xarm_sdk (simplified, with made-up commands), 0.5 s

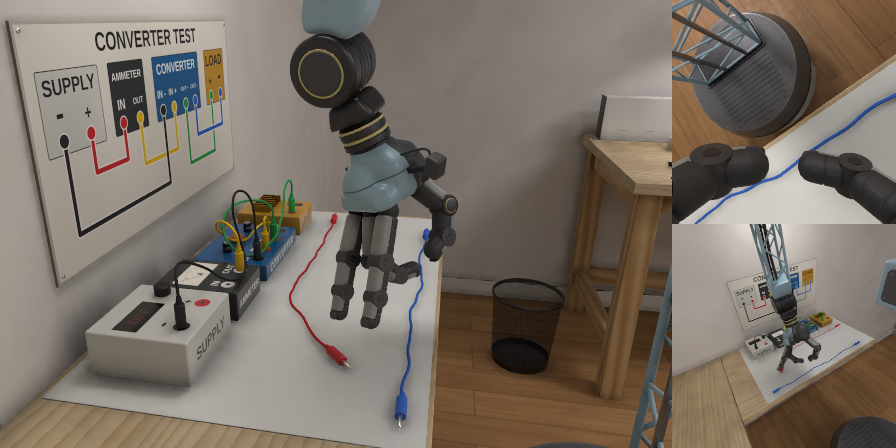R 390 260 105, -42 -9 -90, 54 78 -33, 20, tips 0 -23 158, 30 122 159, 0 20 160, -30 125 157. Camera 333 932 408, 24 -91 -35, -97 -26 0
arm.set_servo_cartesian([390.3, 259.8, 104.6, -160.2, -16.2, 139.3])
arm.set_gripper_position(109)
arm.move_thumb(0.0, -22.7, 157.5)
arm.move_index(30.3, 122.4, 159.1)
arm.move_middle(0.0, 20.1, 159.6)
arm.move_ring(-30.3, 124.8, 156.8)

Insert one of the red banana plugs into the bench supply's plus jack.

arm.set_servo_cartesian([445.7, 288.8, 120.2, -151.0, -40.1, 143.9])
arm.set_gripper_position(110)
arm.move_thumb(0.0, -22.9, 157.6)
arm.move_index(30.3, 125.6, 155.9)
arm.move_middle(0.0, 19.6, 159.5)
arm.move_ring(-30.3, 124.4, 156.4)
